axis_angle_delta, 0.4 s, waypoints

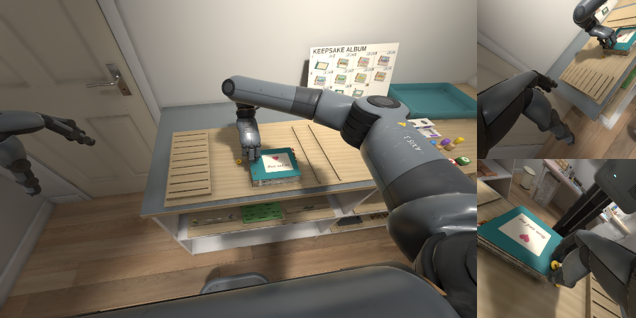R 532 -116 74, 1 0 -100, -100 2 -1, 29, tips 17 24 123, 26 70 124, 6 69 124, -13 40 66. L 373 294 307, 0 1 -100, -94 34 0, 96, tips 17 13 122, 29 -106 123, 6 -107 125, -18 -107 121. Base. Head -8 52. Camera 125 -10 574, 61 -9 -79, -14 -99 0

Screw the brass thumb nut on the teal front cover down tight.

right position: 0.0 0.0 0.0; rotation: -0.91 -0.01 -0.41 0.1; gripper: 2.0; thumb: 0.0 0.4 0.0; index: 0.0 -0.4 0.0; middle: 0.0 -0.6 0.0; ring: 0.0 0.0 0.0
left position: 0.0 0.0 0.0; thumb: 0.0 0.0 0.0; index: 0.0 0.0 0.0; middle: 0.0 0.0 0.0; ring: 0.0 0.0 0.0
